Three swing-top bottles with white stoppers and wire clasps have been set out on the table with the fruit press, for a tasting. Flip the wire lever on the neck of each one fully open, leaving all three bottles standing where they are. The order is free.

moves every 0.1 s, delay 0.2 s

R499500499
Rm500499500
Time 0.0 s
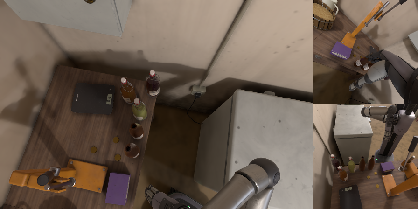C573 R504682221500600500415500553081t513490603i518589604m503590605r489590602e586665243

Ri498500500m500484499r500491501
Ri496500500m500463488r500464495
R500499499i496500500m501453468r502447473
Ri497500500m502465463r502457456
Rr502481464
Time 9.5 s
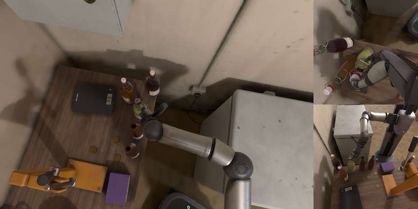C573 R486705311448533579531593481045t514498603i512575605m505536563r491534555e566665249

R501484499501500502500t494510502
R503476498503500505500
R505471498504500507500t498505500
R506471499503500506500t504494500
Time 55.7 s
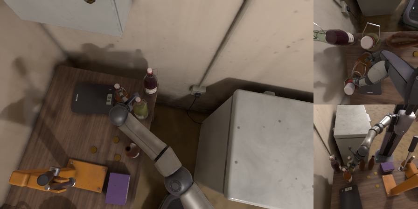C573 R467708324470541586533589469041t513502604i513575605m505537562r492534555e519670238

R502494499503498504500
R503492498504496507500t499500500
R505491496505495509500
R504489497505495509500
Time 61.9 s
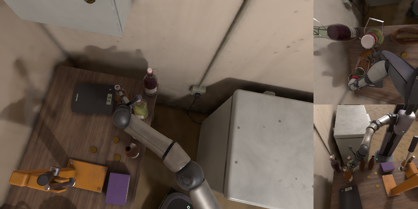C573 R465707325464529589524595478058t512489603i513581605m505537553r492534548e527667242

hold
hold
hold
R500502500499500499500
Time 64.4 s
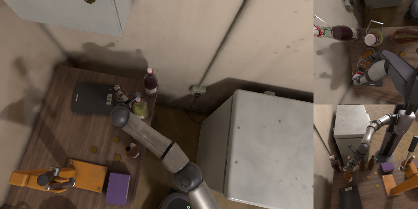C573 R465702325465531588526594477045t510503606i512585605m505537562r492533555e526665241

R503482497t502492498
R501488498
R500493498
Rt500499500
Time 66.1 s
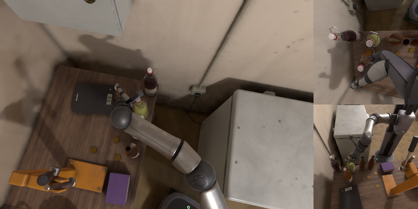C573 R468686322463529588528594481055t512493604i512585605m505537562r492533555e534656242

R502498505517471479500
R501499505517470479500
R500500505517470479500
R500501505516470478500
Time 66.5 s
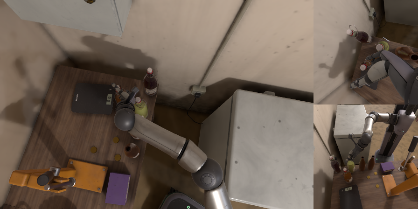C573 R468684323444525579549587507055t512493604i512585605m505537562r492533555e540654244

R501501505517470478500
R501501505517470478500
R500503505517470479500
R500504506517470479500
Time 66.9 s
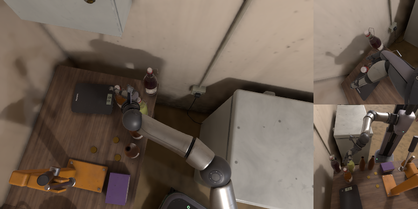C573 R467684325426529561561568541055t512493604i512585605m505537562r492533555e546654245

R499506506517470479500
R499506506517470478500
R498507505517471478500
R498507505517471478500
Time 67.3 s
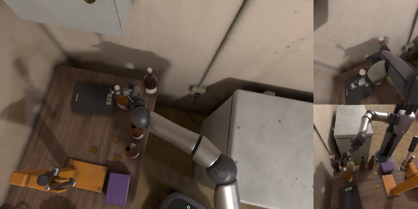C573 R467686326417539539554542573055t512493604i512585605m505537562r492533555e550656247

R498507505516471479500
R499505504514475482500
R499503503512480486500
R499502501508487490500
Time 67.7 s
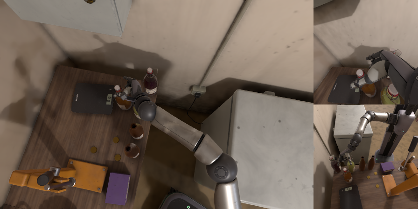C573 R466689328419555520533515593055t512493604i512585605m505537562r492533555e551658247

R499501500505492494500
hold
hold
hold
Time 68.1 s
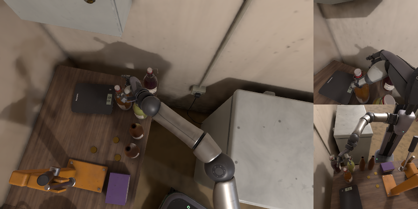C573 R466691329424564511515501599055t512493604i512585605m505537562r492533555e550660248

hold
R498503499t500509500i500492500
R495507499t500513500i500488500
R493510499i500489500
R492511499t500511500i500490500
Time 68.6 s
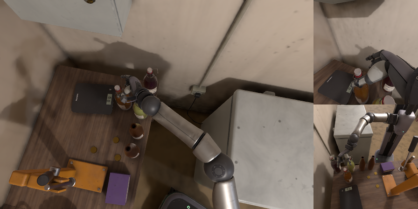C573 R466692329424564511514500599047t512498605i512580606m505537562r492533555e550660248

R493511500t500512500i500488500
R493511500t500512500i500489500
R494507500t500510500i500488500
R497504499t500509500i500487500
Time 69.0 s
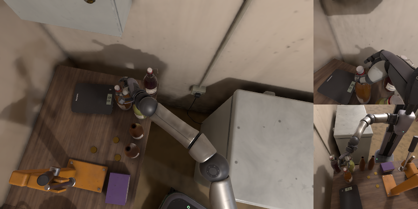C573 R463696329424564511514500599026t512513605i512565606m505537562r492533555e547662248

Rt500510500i500493500
R500500498t500509500i500494500
Rt500504498i501492497
Rt501512495i503482493m500500498r500501498
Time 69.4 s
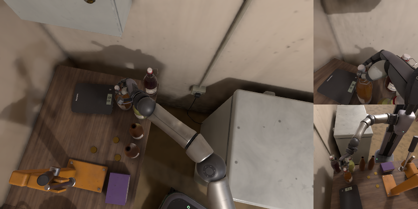C573 R462698329424564511514500599010t512523605i512554606m506537562r492533555e545663248

Rt503522490i505473487m500500497r500500497
Rt503525490
Rt503526489i505474488m500500497r500500498
Rt503525490r500500498
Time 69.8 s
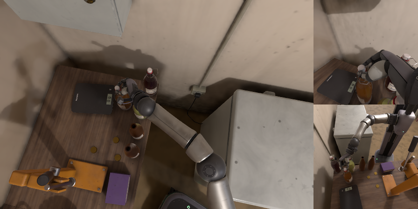C573 R462698329424564511514500599007t513524604i513551605m506537560r492534553e545663248

Rm500500497r500500498
Rr500500498
hold
Rm500500498r500501498
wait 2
Rm500501498r500501499
hold
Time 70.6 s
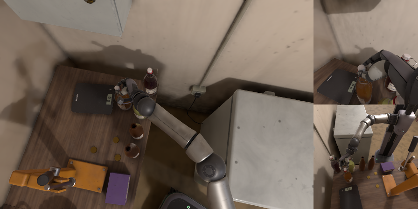C573 R462698329424564511514500599007t513525604i513551605m506537555r492535548e544663247

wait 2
R500497498
R500495498
R500492498
R500490498
hold
R501491497
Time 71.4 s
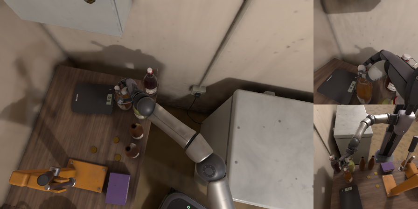C573 R462698329424565511514501599008t512525604i513551605m506538553r492536548e544663247

hold
hold
Rt507525489r500501499
hold
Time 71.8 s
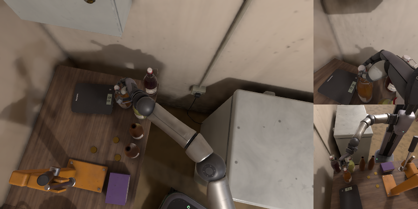C573 R462696329424565510514501599007t510525604i513552605m506538553r492536548e545663247

R502496499
R504496501
R506494503
R508494506
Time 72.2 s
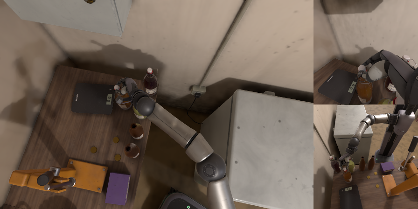C573 R462696330424564511514501599007t511525604i513552605m506538553r492536547e545663247

R509495507
R510497508
R509496508t507525490
R509496508
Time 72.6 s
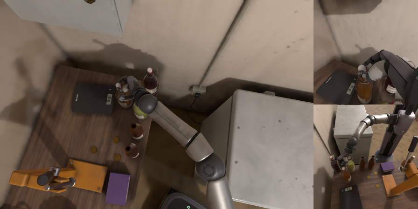C573 R464696332424564511514500599007t511525603i513552605m506538553r492537547e544664248

R508495508
R508496508
R508497507
R506499504
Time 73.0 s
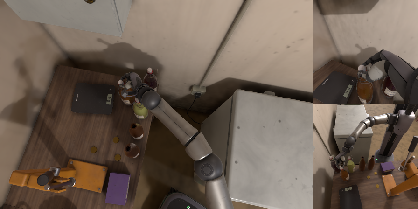C573 R466696336424564510514501599007t511525604i513552605m506538553r492537547e543666248

R504501501
R502502498
R502501497
R502500497
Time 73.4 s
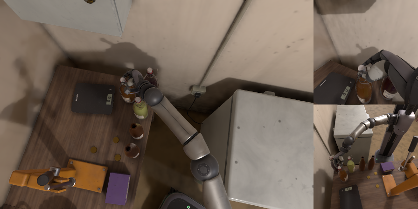C573 R468697338424564510514501599007t512525604i513552605m506538553r492537547e541669247

R502501497
hold
hold
hold
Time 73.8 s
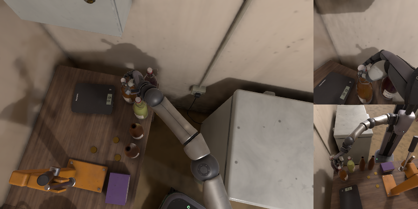C573 R468698338424564511514500599007t512525604i513552605m506538553r492537547e541669248

R501497498500500500500
hold
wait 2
R500499498t506523491i505476489
Rt503511497i502489496
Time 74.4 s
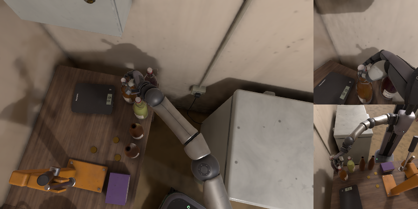C573 R468698338424564511514500599007t513525604i513552605m506538553r492537547e541669248

Rt500499500i500501500
Rt500498500i500502500
Rt500497500i500502500
Rt500496500i500502500
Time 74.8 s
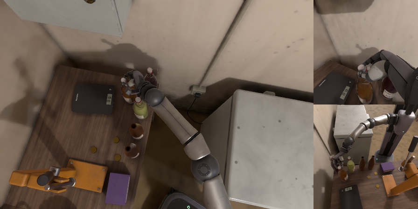C573 R468698338424564511514500599010t513524604i513554606m506538553r492537547e541669248

Rt500491500i500509499m500499503r500499503
Rt500484501i500519499m500499506r500499504
R500498498t500478501i500525499m500498506r500499504
Rt500476500i500524499m500500505r500499505
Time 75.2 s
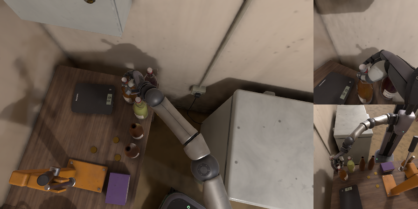C573 R468698338424564511514500599019t512517604i513561605m506537555r492536548e541669248

Rt500482498i500515498m500500504
Rr500499504
hold
hold
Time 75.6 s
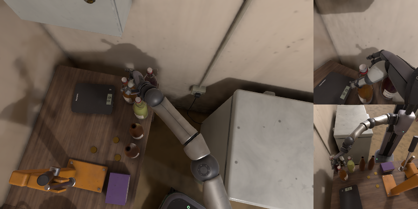C573 R468698338424564511514500599058t512492604i512588604m506537561r492535554e541669248

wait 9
R501496498
R502493498
R504487497
R507483497
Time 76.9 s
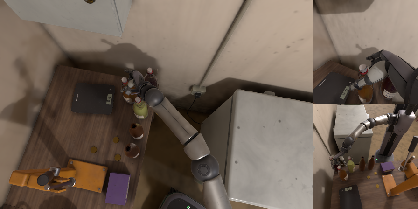C573 R468697338424564511514500599059t512490603i513586605m506537562r492534556e541669248

R514479493
R523477487
R535479479
R545484471
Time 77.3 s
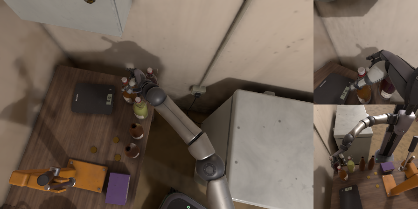C573 R471692337424564511514500599059t512490603i513586605m506537562r492534556e544666248

R550488466
R551490463
R549490464
R547490465
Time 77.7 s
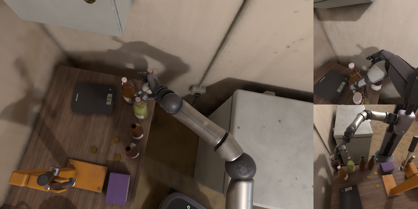C573 R486687328424564511515500599059t512490603i513586605m506537562r492534556e567661248

R540491471500499499500
R531493478
R519496487
R509498493
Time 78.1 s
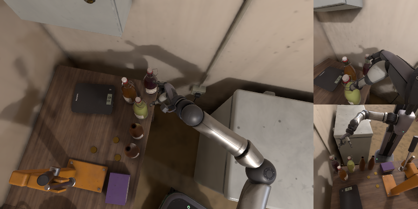C573 R501684318424564511514500599059t512490603i513586605m506537562r492534556e587672244

hold
hold
hold
hold
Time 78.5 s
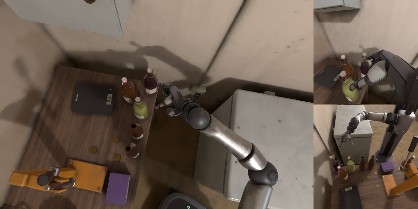C573 R504683315424564511514500599059t512490603i513586605m506537562r492534556e591677242

hold
R499500500
hold
hold
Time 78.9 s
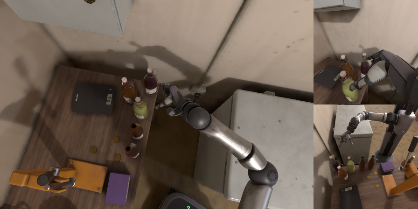C573 R504683315424564511514500599060t512490603i513587605m506537562r492534556e591677242

R499500499
hold
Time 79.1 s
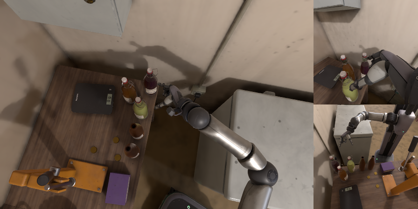C573 R504683316424564511514500599060t512490603i512587605m506537562r492534556e591677242

hold
hold
hold
hold
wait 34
done
